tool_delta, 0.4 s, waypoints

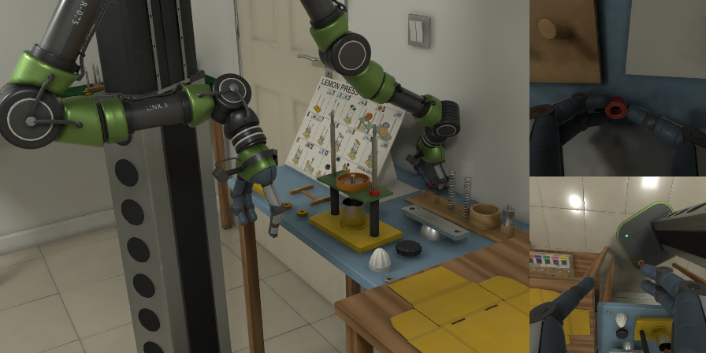R -43 521 1087, 0 100 0, -60 0 80, 60, tips 0 -39 145, 12 37 146, -12 38 147. L 429 729 1679, 11 99 5, -44 1 90, 20, tips 0 19 130, 12 -19 131, -12 -18 130. Base. Camera 732, -2 37 93, 100 7 0

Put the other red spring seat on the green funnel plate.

R500500500500499500501t500499500i500500500m500500500 L499499491499499501483t500497497i500505498m500503498 B500500500
